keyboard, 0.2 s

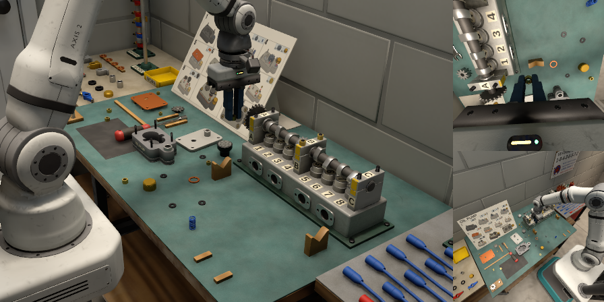R 22 541 1158, 0 100 -1, -86 0 -51, 12. Base. Camera 709, 1 48 88, 100 -1 0

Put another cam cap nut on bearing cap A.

> d26 r18 w25 q19 x6
